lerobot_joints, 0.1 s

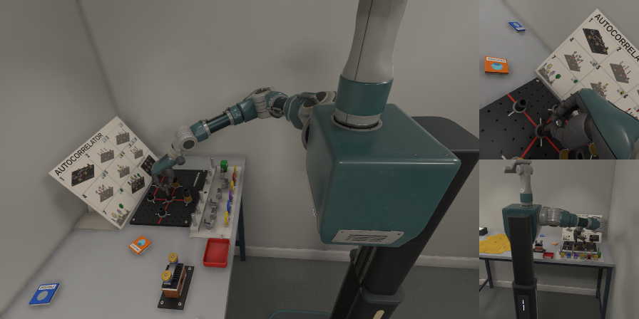R joints 58 65 -75 92 63 -39 20, 589 -303 84, 3 1 -100, 97 25 4, 3, tips 15 37 124, 24 54 125, 6 56 125, -10 43 56, -22 42 51. Torso joints 801. Base. Camera 206 386 698, 10 -81 -57, -99 -9 -5
{"j1.pos": 57.8, "j2.pos": 65.3, "j3.pos": -74.8, "j4.pos": 92.4, "j5.pos": 63.2, "j6.pos": -38.7, "j7.pos": 19.8, "grip.pos": 3, "thumb_x.pos": 15.0, "thumb_y.pos": 36.7, "thumb_z.pos": 124.0, "index_x.pos": 24.1, "index_y.pos": 54.1, "index_z.pos": 125.5, "middle_x.pos": 6.2, "middle_y.pos": 55.7, "middle_z.pos": 124.8, "ring_x.pos": -10.4, "ring_y.pos": 43.2, "ring_z.pos": 55.7, "little_x.pos": -22.1, "little_y.pos": 42.1, "little_z.pos": 51.0, "t1.pos": 801.5, "forward.pos": 0.0, "left.pos": 0.0, "turn_left.pos": 0.0}

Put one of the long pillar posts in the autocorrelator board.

{"j1.pos": 57.7, "j2.pos": 65.2, "j3.pos": -74.8, "j4.pos": 92.3, "j5.pos": 63.2, "j6.pos": -38.6, "j7.pos": 19.7, "grip.pos": 6, "thumb_x.pos": 15.0, "thumb_y.pos": 35.3, "thumb_z.pos": 124.0, "index_x.pos": 24.3, "index_y.pos": 55.8, "index_z.pos": 125.7, "middle_x.pos": 6.2, "middle_y.pos": 57.4, "middle_z.pos": 125.0, "ring_x.pos": -10.6, "ring_y.pos": 43.6, "ring_z.pos": 55.4, "little_x.pos": -21.7, "little_y.pos": 42.1, "little_z.pos": 51.2, "t1.pos": 801.4, "forward.pos": -0.1, "left.pos": 0.1, "turn_left.pos": 0.0}
